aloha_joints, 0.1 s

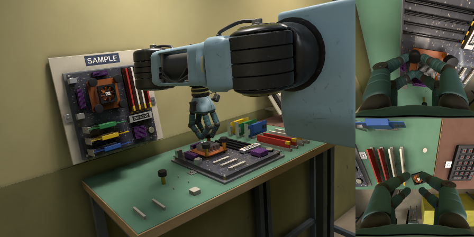R joints 100 82 -96 123 -87 92 -49, 385 -326 126, 0 0 -100, 0 -100 0, 16, tips 19 -16 131, 19 16 131, -19 16 131, -19 -17 131. L joints 90 12 -95 74 -89 85 -109, 511 7 72, 0 0 -100, -99 -14 0, 17, tips 19 17 130, 19 -17 131, -19 -4 126, -19 6 127. Torso joints 687. Base. Camera -227 592 350, 81 -54 -22, -57 -82 -11
[1.562, 0.202, -1.660, 1.293, -1.551, 1.479, -1.908, 0.16, 0.019, 0.017, 0.130, 0.019, -0.017, 0.131, -0.019, -0.004, 0.126, -0.019, 0.006, 0.127, 1.738, 1.434, -1.670, 2.155, -1.518, 1.612, -0.853, 0.14, 0.019, -0.016, 0.131, 0.019, 0.016, 0.131, -0.019, 0.016, 0.131, -0.019, -0.017, 0.131, 0.687, 0.000, 0.000, 0.000]

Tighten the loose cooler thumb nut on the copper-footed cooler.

[1.559, 0.166, -1.653, 1.215, -1.557, 1.484, -2.673, 0.02, 0.019, -0.011, 0.115, 0.019, 0.025, 0.102, -0.019, 0.024, 0.105, -0.019, -0.022, 0.105, 1.738, 1.435, -1.670, 2.155, -1.518, 1.612, -0.853, 0.14, 0.018, -0.016, 0.131, 0.019, 0.017, 0.131, -0.019, 0.016, 0.131, -0.019, -0.016, 0.131, 0.687, 0.000, 0.000, 0.000]
